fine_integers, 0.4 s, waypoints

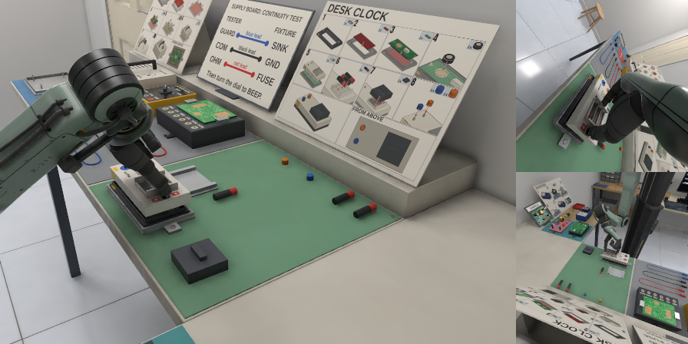R 251 329 74, 22 42 -88, -87 50 2, 34, tips 19 19 149, 19 90 150, 8 54 76, -14 51 67. Base. Camera 712 -220 439, -38 80 -45, 90 43 0
25103,32869,7373,-13473,23368,3643,3390,1942,1911,14872,1949,9016,14985,825,5406,7597,-1354,5130,6695,0,0,0

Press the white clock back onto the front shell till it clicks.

24761,32729,6962,-13518,23403,3702,1849,2117,3984,14561,2196,7064,14591,827,5324,7648,-1352,5134,6687,7,-1,-4
